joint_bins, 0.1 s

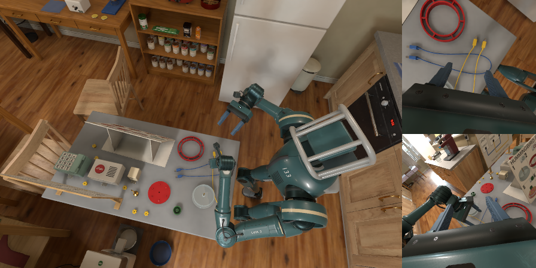R joints 65 43 -19 130 -93 81 32, 399 -96 376, 49 76 -43, 76 -61 -23, 75. L joints 69 22 -59 113 -105 96 10, 403 -9 156, 12 -35 -93, -95 -31 0, 75. Torso joints 334. Base. Camera 463 384 1151, 5 -48 -88, -98 -17 4

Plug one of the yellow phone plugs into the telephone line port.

126 134 128 121 129 132 114 101 129 117 123 117 122 124 129 101 128 128 128 128
